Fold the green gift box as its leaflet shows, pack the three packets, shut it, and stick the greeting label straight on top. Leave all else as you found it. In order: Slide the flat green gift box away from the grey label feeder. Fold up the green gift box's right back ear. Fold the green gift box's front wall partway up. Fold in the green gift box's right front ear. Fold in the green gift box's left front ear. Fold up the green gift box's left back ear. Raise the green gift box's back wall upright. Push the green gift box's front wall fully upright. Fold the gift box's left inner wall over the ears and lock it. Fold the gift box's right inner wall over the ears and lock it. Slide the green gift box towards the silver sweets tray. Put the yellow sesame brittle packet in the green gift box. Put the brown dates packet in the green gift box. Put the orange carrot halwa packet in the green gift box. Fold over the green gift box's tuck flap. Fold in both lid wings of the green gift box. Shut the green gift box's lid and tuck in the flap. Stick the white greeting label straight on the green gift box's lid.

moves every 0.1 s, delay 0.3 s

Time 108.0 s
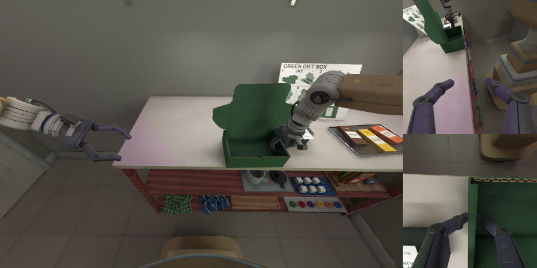C545 R587621345500600509400500501003t500492644i500512645e607530292 L433587320583556502491518402060t500539647i500462646e363546263 E500545

hold
hold
hold
hold
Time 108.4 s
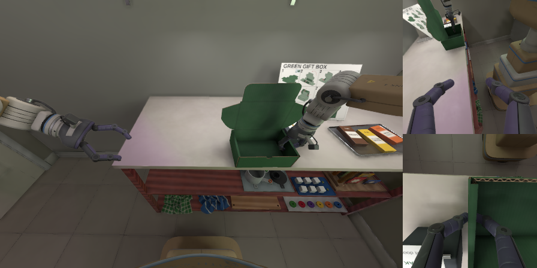C545 R593621346500600509400500501003t500492644i500512645e609530291 L433587320583556502491517402060t500539647i500462646e363546263 E500545

hold
R501499498
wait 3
Rt500513493i500479490
R500500499t500503499i500495499
R500499499t500498500i500501500
R501496498t500497500i500503500
R501484496t500492500i500507500
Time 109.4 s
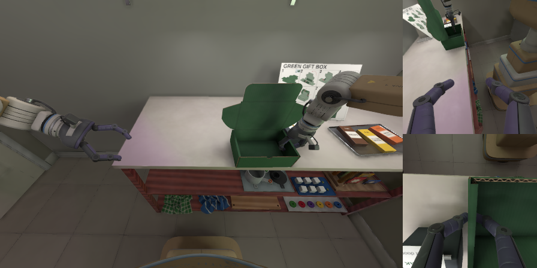C545 R593621345500600509400500501004t500491644i500512645e609530291 L433587320583556502491517402060t500539647i500462646e363546263 E500545

R501470493t500479500i500521500e502481494
R503459490t500468501i500533500
R509456486t500465501i500535500
R523469482502500501500i500523500
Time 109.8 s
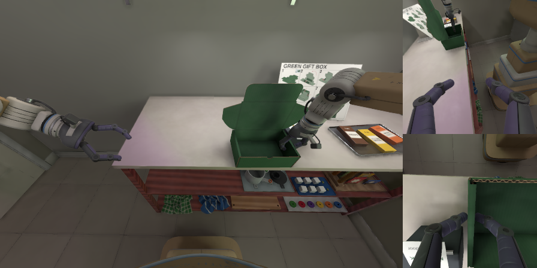C546 R594615344500600509400500501021t500482645i500519646e610527289 L433587320583556502491517402060t500539647i500462646e363546263 E500545

R537485477503500500500t500487500
R547497474503500500500
R548500474503500500500
R547500475503500500500i500501500
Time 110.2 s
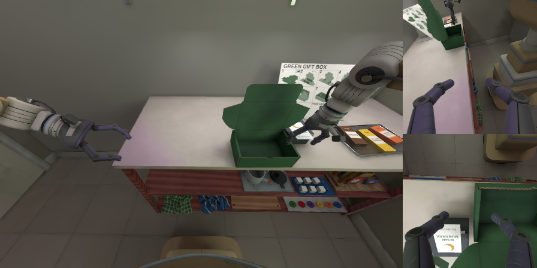C545 R603603338500599512400500501087t500448646i500552646e620521279 L433587320583556502491517402060t500539647i500462646e363546263 E500545

R546500474503500500500
R546501475503500499500e519509467
R546501475503500499500
R541500478503500499500
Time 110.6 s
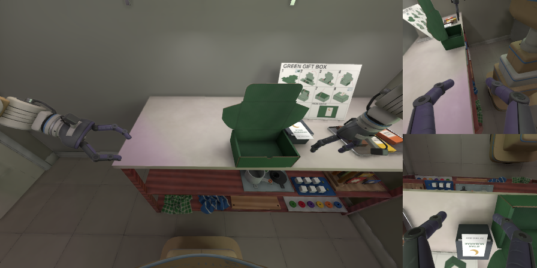C545 R620603329500599516400499501089t500447646i500552646e629524268 L433587320583556502491517402060t500539647i500462646e363546263 E500545

R532500482
R518499489501501499500
R507499495
R500498499
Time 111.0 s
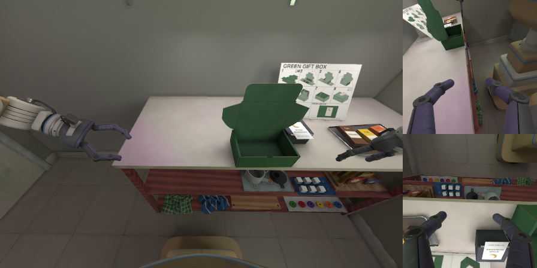C545 R639604319500598521400500501089t500447646i500553647e637530252 L433587321583556502490518402060t500539647i500462646e363546264 E500545

R499498500500500500500
hold
hold
hold
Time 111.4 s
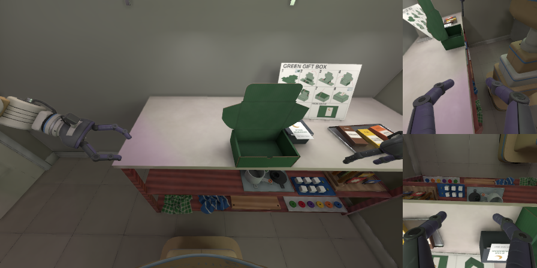C545 R641604318500598521400500501089t500447646i500553647e638531251 L433587321583556502490517402060t500539647i500462646e363546263 E500545

hold
R499498499
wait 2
R499498499 B501498500
B502490502
B504480504
B507468505
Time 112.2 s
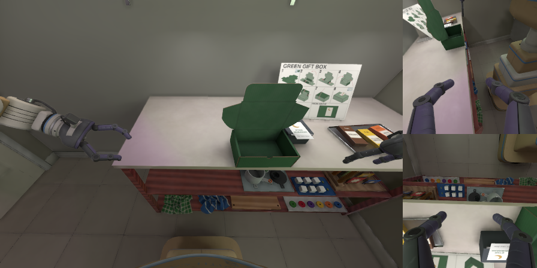C545 R641604318500598521400500501089t500447646i500553647e638531251 L433587321583556502491517402060t500539647i500462646e363546264 E500545

B509458506
B511450508
R501499499 B513444510
B515438511
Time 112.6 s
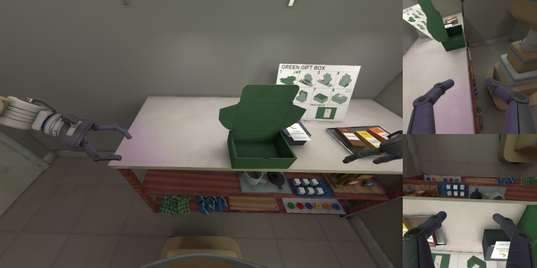C545 R641603319500598521400500502089t500447646i500553647e641531253 L434587321583556502491517402060t500539647i500462646e366546264 E500545

B515434511
B515432511
B515432511
B515434511
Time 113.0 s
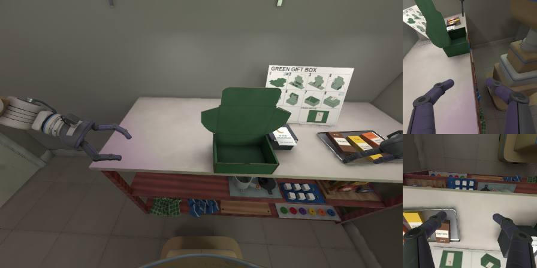C545 R641603319500598521400500501089t500447646i500553647e641531253 L433587321583556502491518402060t500539647i500462646e366546264 E500545

B514437510
B513444509
B511451508
B509460507
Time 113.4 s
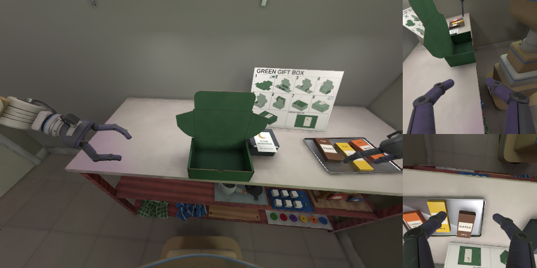C545 R640604319500598521400500501089t500447646i500553647e640531253 L433587321583556502491517402060t500539647i500462646e365546264 E500545

B507471505
B504481503
B502492501
hold
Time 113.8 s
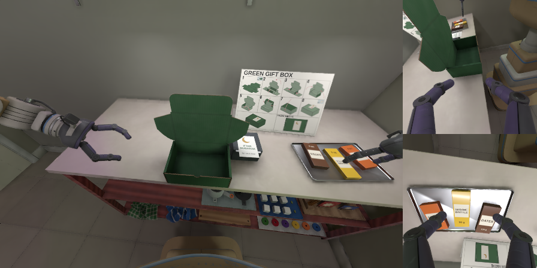C545 R640604318500598521400500501089t500447646i500553647e638531252 L433587320582556502490518402060t500539647i500462646e363546263 E500545

hold
hold
hold
hold
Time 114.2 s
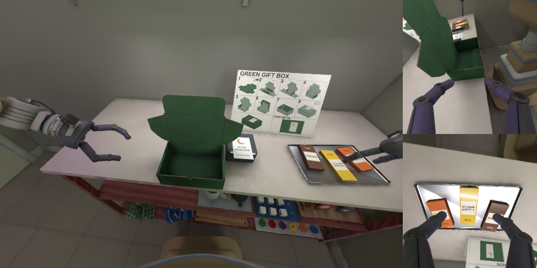C545 R640603319500598521400500501089t500447646i500553647e638531251 L433587320583556502491517402060t500539647i500462646e362546263 E500545

hold
hold
E491498
E467493
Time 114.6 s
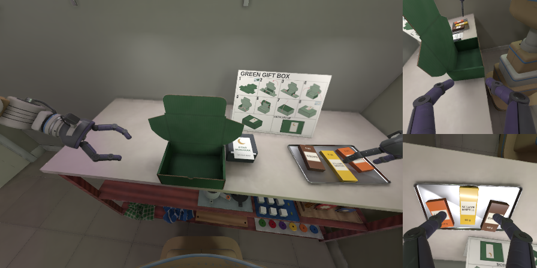C545 R641603319500598521400500502089t500447646i500553647e638531251 L433587321583556502491517402060t500539647i500462646e363546263 E500545

E436487
E413483
E409483
E427486
hold
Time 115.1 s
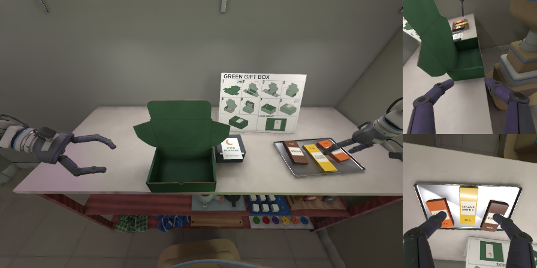C543 R620604345496598520402500482089t500447646i500553647e631531278 L417588305581556518510517402060t500539647i500462646e359547235 E489543

hold
hold
hold
hold
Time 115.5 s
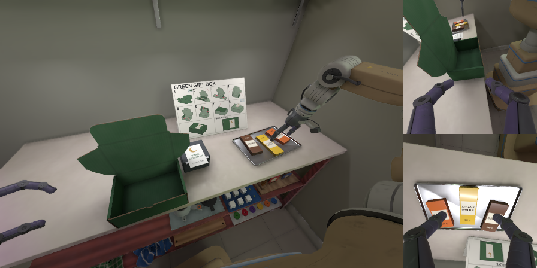C540 R589605371491598519409500458089t500447646i500553647e615532309 L401589283574556538534517408060t500539647i500462646e362548201 E474540

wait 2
R497510508501500501500t500505500i500490500
R494522517503500501500
R492532522504500501500t500505500i500495500e488512515
R492535521504501501500i500496500
